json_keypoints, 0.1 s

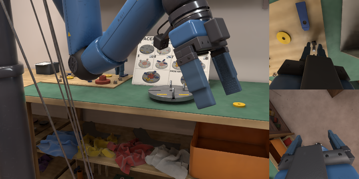R 197 -575 224, 14 -43 -89, -95 -31 0, 94. L 511 483 47, 0 0 -100, 28 -96 0, 26. Base. Camera -117 -852 337, 46 85 -26, 88 -48 -1
{"right": {"points": [179.6, -523.6, 331.3, 250.8, -557.7, 224.5, 142.5, -593.2, 224.5]}, "left": {"points": [511.1, 482.4, 166.7, 517.8, 460.3, 46.7, 504.6, 504.8, 46.7]}, "base": [0.0, 0.0, 0.000]}

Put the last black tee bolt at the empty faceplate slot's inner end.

{"right": {"points": [179.5, -523.7, 331.3, 250.7, -557.8, 224.4, 142.4, -593.4, 224.4]}, "left": {"points": [510.7, 481.9, 166.4, 513.8, 472.3, 46.4, 507.9, 491.9, 46.4]}}
